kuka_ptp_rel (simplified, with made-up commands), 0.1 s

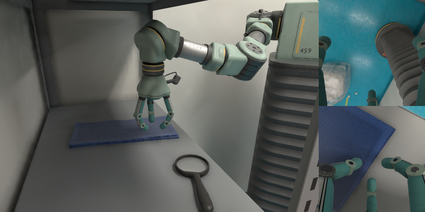R joints 73 -4 62 67 63 135 36, 565 -434 1005, -5 -3 -100, 79 61 -6, 40, tips 0 -28 147, 24 14 147, -25 14 147. L joints 111 36 -96 117 -106 108 -45, 418 142 1151, 0 0 -100, 0 -100 0, 142, tips 0 82 147, 71 -41 147, -71 -41 147. Torso joints 449. Camera 1093 -154 1275, -84 -42 -34, -44 90 0

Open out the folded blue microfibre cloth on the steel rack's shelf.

R: PTP_REL {A1 -1.20, A2 0.22, A3 -0.39, A4 -0.16, A5 1.75, A6 -0.65, A7 0.88}
R: GRIP(40.2)
